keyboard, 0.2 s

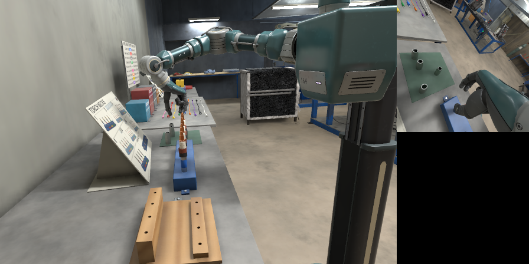R -108 206 1009, -1 100 0, 78 1 63, 40, tips 15 21 125, 23 75 126, 6 75 126, -10 40 66, -21 39 60. Base. Camera 1180, -2 29 96, 100 5 0

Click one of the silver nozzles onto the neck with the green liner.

> a6 f9 w10 q17 x1 thumb 0 1 0 index 0 2 0 middle 0 -1 0
